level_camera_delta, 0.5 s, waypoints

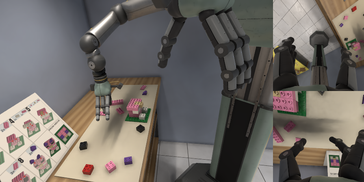R -189 413 642, 1 100 1, -6 1 -100, 66, tips 0 -45 145, 23 103 129, 0 39 146, -23 99 133. L 91 103 263, 0 100 0, -61 0 79, 126, tips 0 76 145, 23 -74 147, 0 -74 147, -23 -74 147. Base. Camera 555, -5 46 88, 99 11 0

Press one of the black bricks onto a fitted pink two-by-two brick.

R391541395500475501493t500505500i500500499m500499500r500504496 L500500500500500500500 B500500500
